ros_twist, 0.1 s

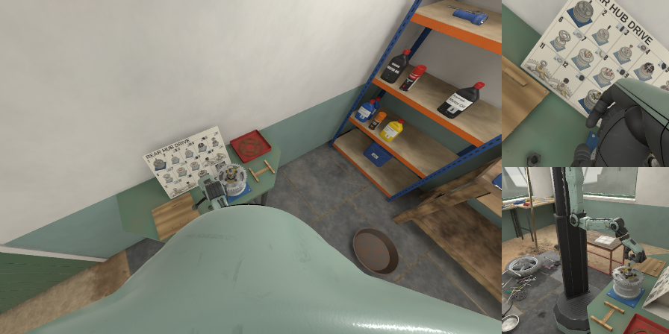R 485 196 129, 0 -1 -100, 87 49 -1, 16, tips 23 32 128, 23 81 130, 8 53 89, -13 48 80. Base. Head -3 58. Camera 99 -4 992, 53 -3 -85, -5 -100 0

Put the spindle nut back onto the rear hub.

twist: {linear: {x: -0.053, y: 0.044, z: -0.167}, angular: {x: 0.03, y: 0.01, z: 0.09}}
gripper: {position: 0.016}
thumb: {thumb_x: 0.000, thumb_y: 0.000, thumb_z: 0.000}
index: {index_x: 0.000, index_y: 0.000, index_z: 0.000}
middle: {middle_x: 0.000, middle_y: 0.000, middle_z: 0.000}
ring: {ring_x: 0.000, ring_y: 0.000, ring_z: 0.000}
cmd_vel: {linear: {x: 0.000, y: 0.000}, angular: {z: 0.00}}
head: {pan: 0.00, tilt: 0.00}
